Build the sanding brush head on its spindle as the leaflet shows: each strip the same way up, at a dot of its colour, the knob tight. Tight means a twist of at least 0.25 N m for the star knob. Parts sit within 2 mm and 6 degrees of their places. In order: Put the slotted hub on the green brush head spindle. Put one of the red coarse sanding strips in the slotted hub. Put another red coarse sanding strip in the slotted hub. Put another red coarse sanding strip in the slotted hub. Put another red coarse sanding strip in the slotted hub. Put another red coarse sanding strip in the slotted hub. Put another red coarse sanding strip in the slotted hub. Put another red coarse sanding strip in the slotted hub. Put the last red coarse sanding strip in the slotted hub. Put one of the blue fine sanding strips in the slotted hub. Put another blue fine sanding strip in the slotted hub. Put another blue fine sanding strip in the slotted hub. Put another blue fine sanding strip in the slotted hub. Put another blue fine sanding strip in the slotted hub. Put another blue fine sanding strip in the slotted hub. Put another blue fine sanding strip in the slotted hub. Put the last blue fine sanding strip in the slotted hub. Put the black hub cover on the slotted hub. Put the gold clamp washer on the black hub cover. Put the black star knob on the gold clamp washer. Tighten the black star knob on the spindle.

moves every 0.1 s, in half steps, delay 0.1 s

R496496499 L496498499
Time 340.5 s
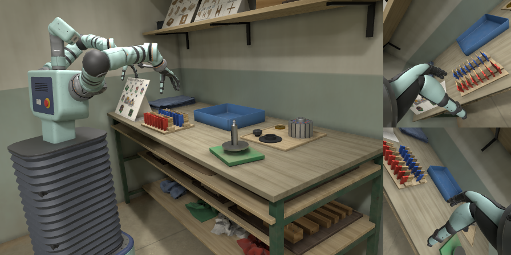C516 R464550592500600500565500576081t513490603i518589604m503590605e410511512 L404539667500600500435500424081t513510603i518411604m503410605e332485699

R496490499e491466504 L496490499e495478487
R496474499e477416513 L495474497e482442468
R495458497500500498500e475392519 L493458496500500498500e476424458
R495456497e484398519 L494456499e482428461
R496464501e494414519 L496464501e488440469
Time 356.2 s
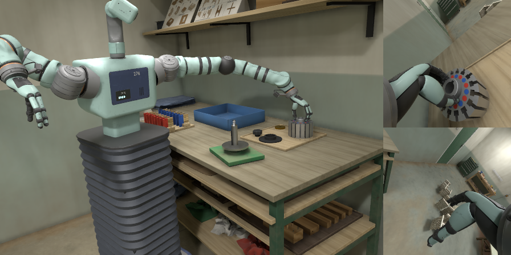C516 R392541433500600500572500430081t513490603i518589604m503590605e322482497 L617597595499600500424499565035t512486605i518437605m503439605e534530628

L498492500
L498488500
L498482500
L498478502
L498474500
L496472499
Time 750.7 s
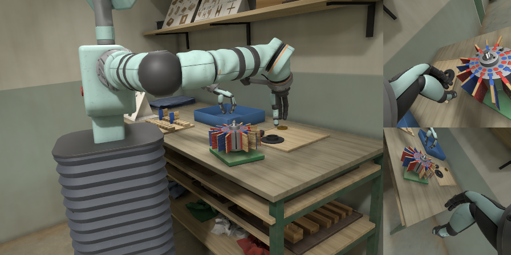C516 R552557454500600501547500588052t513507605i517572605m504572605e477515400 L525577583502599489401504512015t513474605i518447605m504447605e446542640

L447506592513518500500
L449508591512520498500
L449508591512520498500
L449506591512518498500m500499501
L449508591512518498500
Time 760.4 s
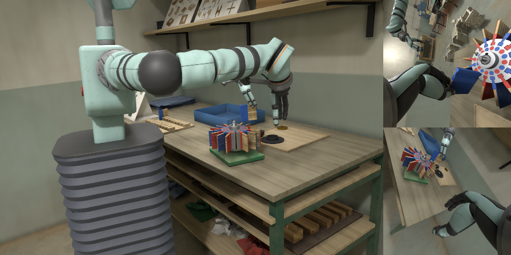C516 R552557454500600501547500588052t513507605i517572605m504572605e477514400 L552567548542591498505500600002t514468604i518453605m504453605e475537608

L502518495
hold
L496502502
hold
hold
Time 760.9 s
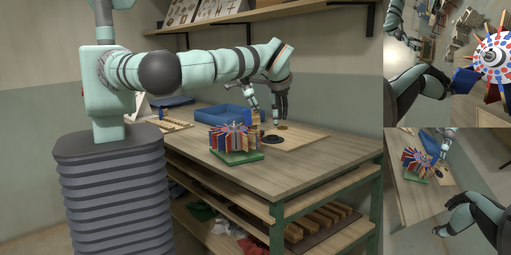C516 R552557454500600501547500588052t513507605i517572605m504572605e477514400 L554571545542591498506500600002t514468604i518453605m504453605e476538604

hold
hold
L496496505
hold
hold
L496496502
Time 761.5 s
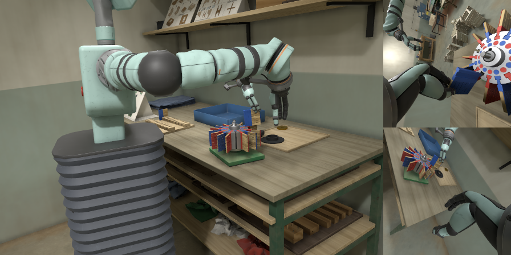C516 R552557454500600501547500588052t513507605i517572605m504572605e477514400 L554571546542591498505500600002t514468604i518453605m504453605e476538605

hold
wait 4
L498500501495504507500
L501504502493508513500
L501506502496506509500
L498506501
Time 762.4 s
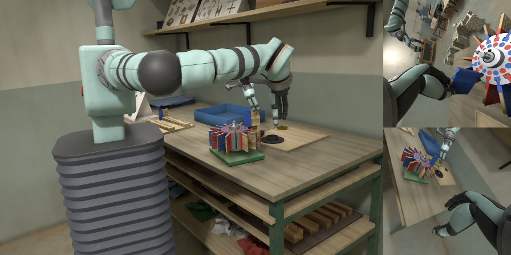C516 R552557454500600501547500588052t513507605i517572605m504572605e477514400 L554571546537593494508503600002t514468604i518453605m504453605e477537602

L496508502
L495508503
L496508502
L496508502
L496504502
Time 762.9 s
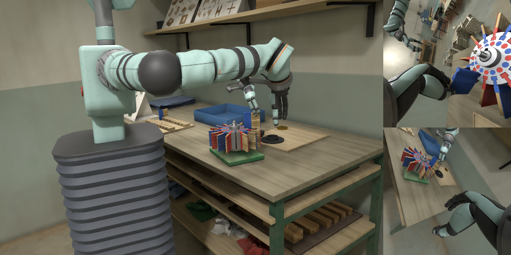C516 R552557454500600501547500588052t513507605i517572605m504572605e477514400 L554575546536593493509504599002t514468604i518453605m504453605e477539601

hold
hold
L498504501
L498516501
L496528500
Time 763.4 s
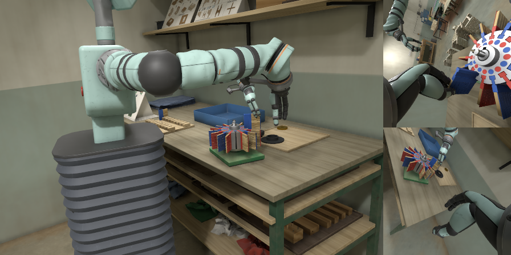C516 R552557454500600501547500588052t513507605i517572605m504572605e477514400 L555576546536593493509504599002t514468604i518453605m504453605e477539601

L496538502
L496544502
L496542502
L496532500
L496520502
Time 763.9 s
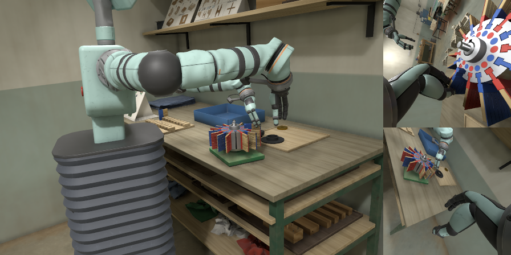C516 R552557454500600501547500588052t513507605i517572605m504572605e477514400 L554587546536593493509504599002t514468604i518453605m504453605e476544598

L496508502
hold
hold
L497492504t500490496i499506498m500504498
L497488504t500496499i500502499m500501499
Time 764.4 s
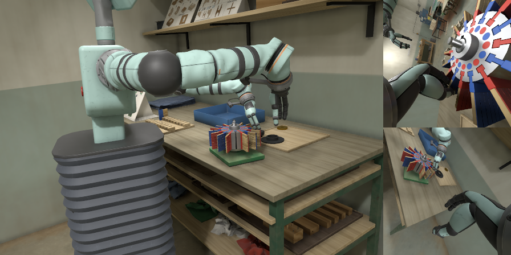C516 R552557454500600501547500588052t513507605i517572605m504572605e477514400 L554591546536593493509504599002t514468604i518453605m504453605e475545597

L496484502t500501500i500499500m500499500
L496476500t500501500i500499500m500499500
L496454500t500502500i500498500m500498500
L491438509500494500500t500502500i500498500m500497500
L475448538499478503500t500505500i500495500m500495500
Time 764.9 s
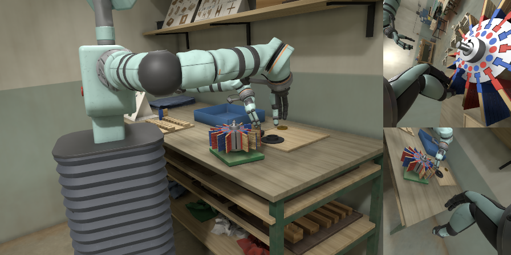C516 R552557454500600501547500588052t513507605i517572605m504572605e477514400 L554585546536593493509504600006t513470605i518451605m504452605e476543599

L459468567500462504500i500496500
L448488582500452504500
L444500586498448505500m499499500
L444504586497446506500
L446504585498446505500t499500500
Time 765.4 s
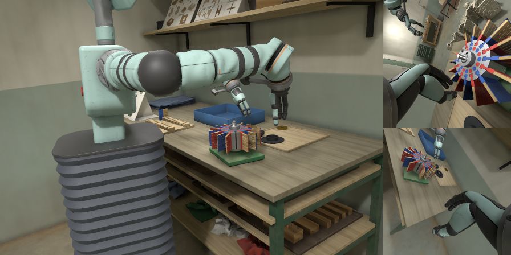C516 R552557454500600501547500588052t513507605i517572605m504572605e477514400 L544578563533594506473504596015t513475605i518447605m504447605e464545622

L446504585498448505500
L446504585497448506500
L447504587497446506500
L447504587497446506500
L445504588496446505500
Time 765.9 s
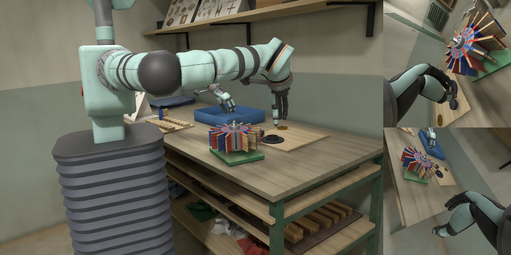C516 R552557454500600501547499588052t513507605i517572605m504572605e477515400 L528579587522596518429504570016t512475605i518447605m503447605e444546640

L445504588496446505500
L448504589496446505500e435496528
L448504589496446505500
L447504587495446503500
L447504587496446502500
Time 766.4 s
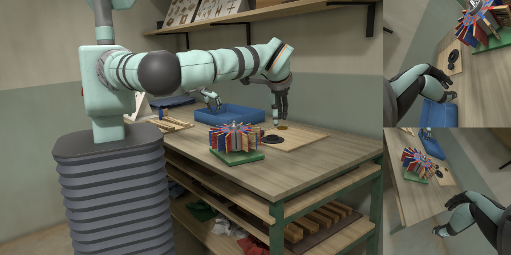C516 R552557454500600501547500588052t513507605i517572605m504572605e478515400 L511581615507597521402503520016t512475605i518447605m503447605e421543650

L448504589496448502500
L448504589496446500500
L447504587496446500500
L445504588496446500500
L446504590496446500500
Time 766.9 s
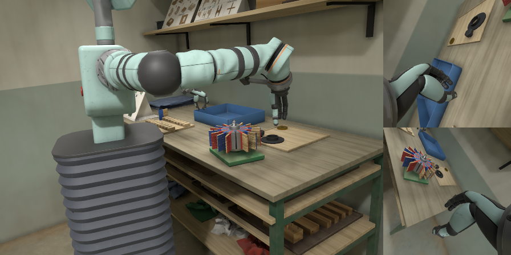C516 R552557454500600501547500588052t513507605i517572605m504572605e478515400 L498583636497598518403502474016t512475605i518447605m503447605e408537653

L446504590496446500500
L446504590495446498500
L445504588496446497500
L445504588499446498500
L445504588496446497500
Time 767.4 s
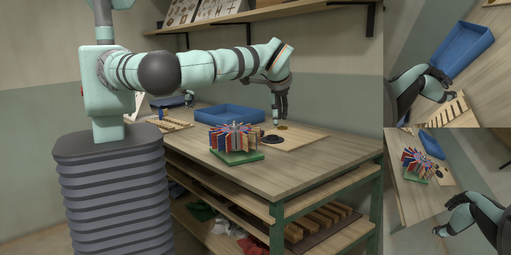C516 R552557454500600501547500588052t513507605i517572605m504572605e478515400 L481585663492599509433501426016t512475605i518447605m503447605e395528655

L445504588496446497500
L446502590498446496500
L445504588500446496500
L445504588500448496500
L445504588500448496500
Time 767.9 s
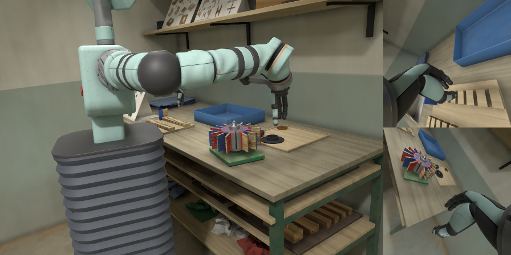C516 R552557454500600501547500588052t513507605i517572605m504572605e478515400 L467586685492600502474500403016t512475605i518447605m503447605e392524655

L444504586500446496500
L444504586500446496500
L446504585500446496500
L446506585503448496500
L449506579503452496500
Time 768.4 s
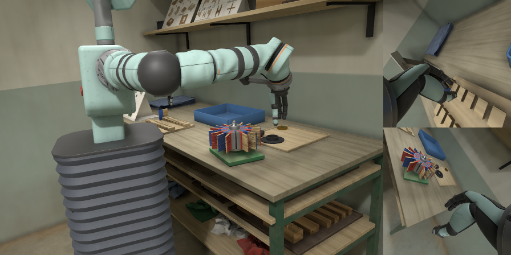C516 R552557454500600501547500588052t513507605i517572605m504572605e478515400 L451588712498600498530499405016t512475605i518447605m503447605e395528655

L460508565503458496500
L469512548502468499500
L482516526503482501500
L493520508
L498512501
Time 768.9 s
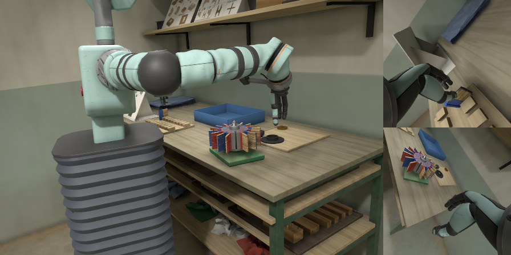C516 R552557454500600500547500588052t513507605i517572605m504572605e478515400 L442591726500600500557500418016t512475605i518447605m503447605e403533655

L499502498500500500500
hold
hold
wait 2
L500498496
hold
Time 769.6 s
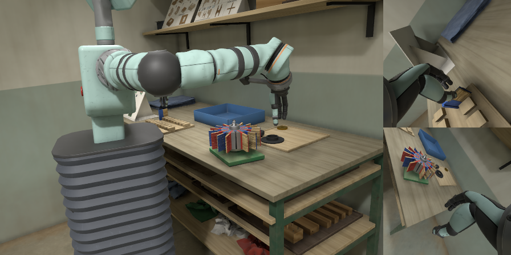C516 R552557454500600500547500588052t513507605i517572605m504572605e478515400 L442593726500600500557500418016t512475605i518447605m503447605e403534655

hold
L499496498
hold
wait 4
L499504498
L497512499
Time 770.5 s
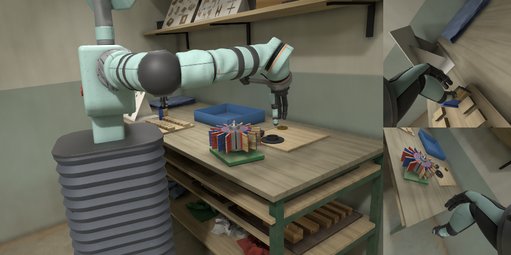C516 R552557454500600500547500588052t513507605i517572605m504572605e478515400 L442593726500600500557500418016t512475605i518447605m503447605e403534655

L497520499
L499526498
L497522499500498500500
L497514499
L499506498
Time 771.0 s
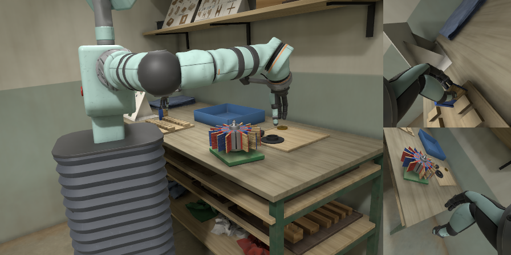C516 R552557454500600500547500588052t513507605i517572605m504572605e478515400 L442600726500600499558500418016t512475605i518447605m503447605e406537654

hold
hold
Lt500496500i500502500m500503500
Lt500494500i500505500m500505500
Lm500505500
Lt500494500i500505500m500505500
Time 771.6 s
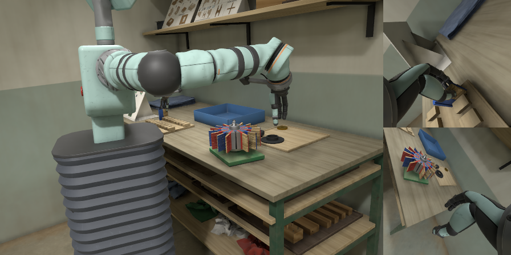C516 R552557454500600500547500588052t513507605i517572605m504572605e478515400 L442600726500600500558500418009t512471605i518450605m503450605e406537653

Lt500495500i500505500m500505500
Lt500499500i499505500
Lt501495498i499502499m500502499
Lt501489496i499504498m501502498
Lt502483493i499507496m501503497
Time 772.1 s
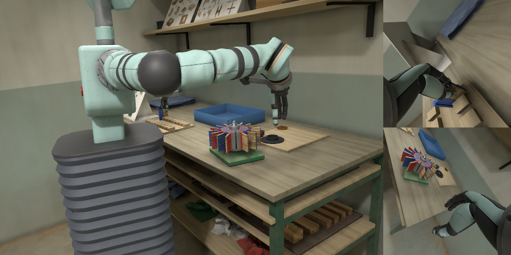C516 R552557454500600500547500588052t513507605i517572605m504572605e478515400 L442600726500600500558500418004t513470605i518453606m503453606e406537653

Lt501485494
L499494498t501486495i500509497m500506498
L499484498m500506498
L497470499
L498448496
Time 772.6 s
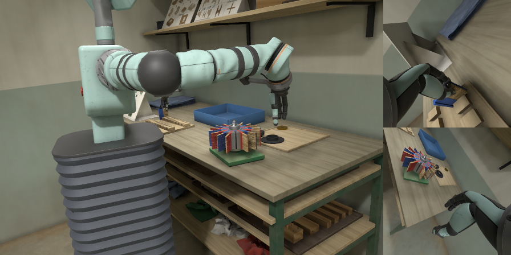C516 R552557454500600500547500588052t513507605i517572605m504572605e478515400 L442598726500600500558500418002t513468604i518453605m504453606e405537654

L501428493500502500500
L506416481500506500500
L512412464499512498500
L523428440499518498500
L530450420498524501500
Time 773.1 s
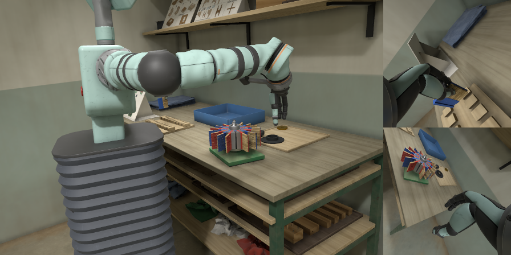C516 R551557454500600500547500588052t513507605i517572605m504572605e478515400 L446577718500600500550500413002t513468604i518453605m504453606e395523656

L535470409498528501500
L540484404497530499500
L540490401497530499500
L539490400497530499500
L539488400497532499500
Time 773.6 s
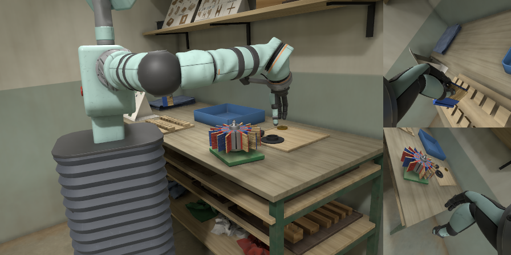C516 R552557454500600500547500588052t513507605i517572605m504572605e478515400 L457572692500600501524501403002t513468604i518453605m504453606e390514655

L539490400497532499500
L540490401497530499500
L542490401497532499500
L542490401497532499500
L541490399498532501500
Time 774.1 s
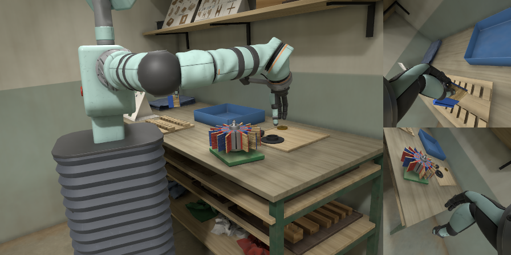C516 R552557454500600500547500588052t513507605i517572605m504572605e478515400 L468570668500600500497500400002t513468604i518453605m504453606e393515656

L541490399500532500500
L542490401499532498500
L542490401497532499500e558546499
L539490400497530499500e567544494
L540488401497530499500e574536490
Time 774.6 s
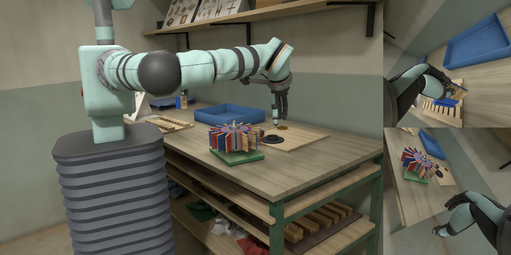C516 R552557454500600500547500588052t513507605i517572605m504572605e478515400 L480568640500600500467500406002t513468604i518453605m504453606e405525656

L540488401497532499500e580530485
L539490400499532498500
L540488401500532500500e587502481
L540488401498532501500e591486474
L539488402497530499500e588488469
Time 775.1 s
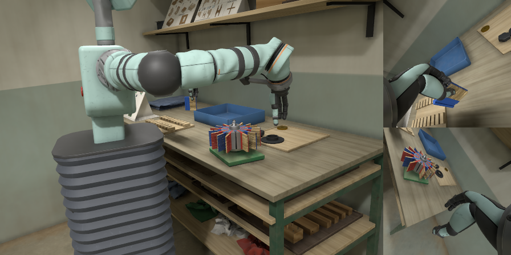C516 R552557454500600500547500588052t513507605i517572605m504572605e478515400 L493565610500600500438500422002t513468604i518453605m504453606e434529651

L539490402497530499500e586490461
L539490402497530499500e581494457
L539488402497532499500e577506448
L539488402498532501500e571518442
L540488404497530499500e564524437
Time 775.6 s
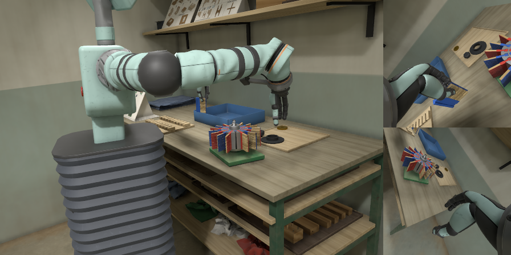C516 R552557454500600500547500588052t513507605i517572605m504572605e478515400 L504563585500600500419500441002t513468604i518453605m504453606e453528641

L540490404499530498500e557528433
L539490402499532498500e553530429
L539488402497532499500e546530425
L540490404497532499500e538530423
L540490404497532499500e533526421
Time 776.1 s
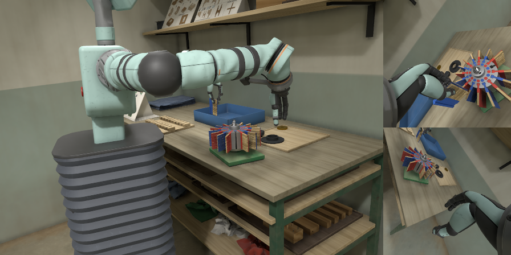C516 R552557454500600500547500588052t513507605i517572605m504572605e478515400 L517561555499600501404499471002t513468604i518453605m504453606e472535617

L540490404497530499500t502487495m500506497e530520420
L540490404496530497500
L539496407498530496500
L536506415499528498500
L526530438497522499500
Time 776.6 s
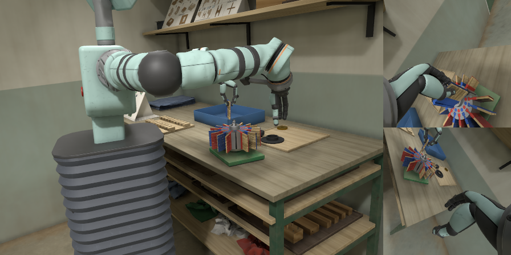C516 R552557454500600501547500588052t513507605i517572605m504572605e478515400 L527560531499600501400499496002t513468604i518453605m503453605e478537600

L516550462496514497500
L508546485496506497500
L502532499
L499514503
hold
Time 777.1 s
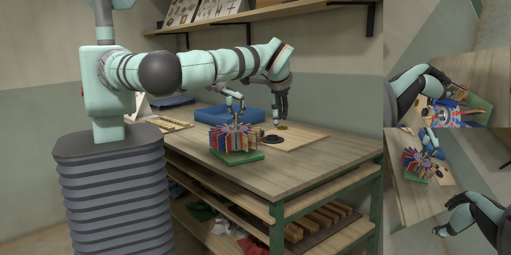C516 R552557454500600501547500588052t513507605i517572605m504572605e478515400 L531570523500600500400500505002t513468604i518453605m503453605e478542592

L496498502500500500500
L496498502
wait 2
L497496504
L497496506
hold
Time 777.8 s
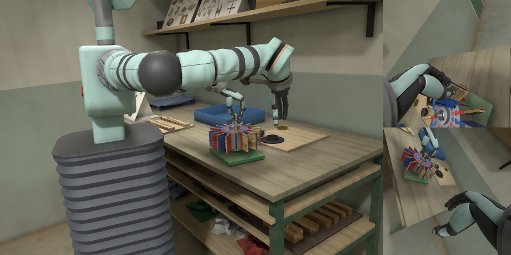C516 R552557454500600501547500588052t513507605i517572605m504572605e478515400 L531570523500600500400500505002t513468604i518453605m503453605e478542592

hold
hold
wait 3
L496504500500502496500
L496508500501502493500
L496508502
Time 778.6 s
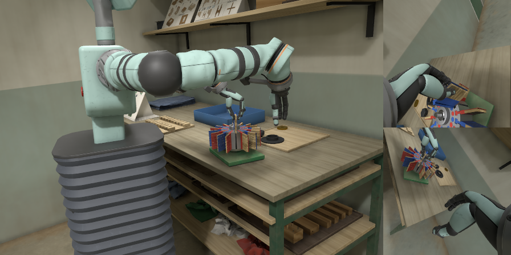C516 R552557454500600501547500588052t513507605i517572605m504572605e478515400 L530571524502600500400502506002t513468604i518453605m503453605e477543593

L496508502499500498500
L498508501
L498508501
L496510502
L496508502
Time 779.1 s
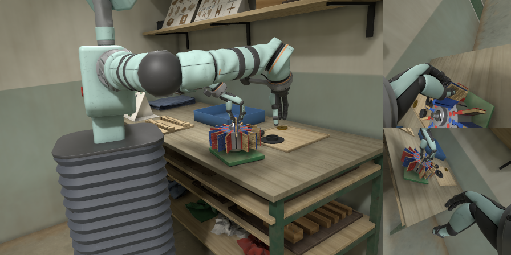C516 R552557454500600501547500588052t513507605i517572605m504572605e478515400 L531574524503600500400503506002t513468604i518453605m503453605e476545593

L496504502
hold
hold
hold
L498504501
L498516501
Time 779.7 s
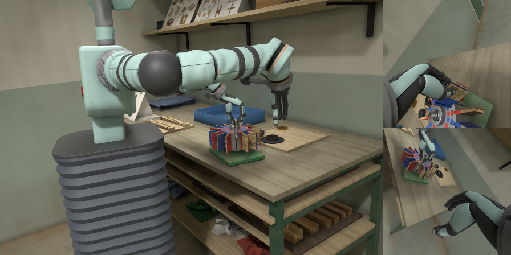C516 R552557454500600501547500588052t513507605i517572605m504572605e478515400 L530576524503600500400503506002t513468604i518453605m503453605e476546593

L496528502
L496538502t501487496i499509496
L498544501
L498542501
L498532501
